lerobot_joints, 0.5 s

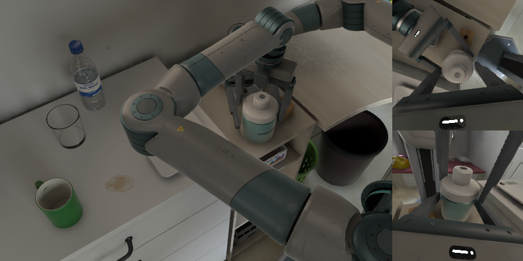R joints 73 32 -92 82 -33 86 -102, 474 -53 802, -75 57 -34, 61 79 0, 109. L joints 89 10 -85 110 91 -95 -153, 477 -55 856, 0 0 -100, -95 -30 0, 109. Torso joints 572. Base. Camera 119 554 1661, 43 -43 -79, -73 -68 -2
{"right_j1.pos": 72.9, "right_j2.pos": 31.7, "right_j3.pos": -91.7, "right_j4.pos": 81.6, "right_j5.pos": -32.9, "right_j6.pos": 86.4, "right_j7.pos": -102.2, "right_grip.pos": 85, "left_j1.pos": 89.4, "left_j2.pos": 10.0, "left_j3.pos": -84.6, "left_j4.pos": 110.1, "left_j5.pos": 90.9, "left_j6.pos": -95.2, "left_j7.pos": -152.5, "left_grip.pos": 85, "t1.pos": 571.9, "forward.pos": 0.0, "left.pos": 0.0, "turn_left.pos": 0.0}

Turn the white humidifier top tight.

{"right_j1.pos": 77.5, "right_j2.pos": 30.7, "right_j3.pos": -89.4, "right_j4.pos": 69.0, "right_j5.pos": -30.3, "right_j6.pos": 99.2, "right_j7.pos": -103.6, "right_grip.pos": 85, "left_j1.pos": 97.7, "left_j2.pos": 12.1, "left_j3.pos": -77.7, "left_j4.pos": 113.5, "left_j5.pos": 102.2, "left_j6.pos": -99.5, "left_j7.pos": -149.4, "left_grip.pos": 100, "t1.pos": 572.1, "forward.pos": -0.2, "left.pos": 0.0, "turn_left.pos": 0.0}
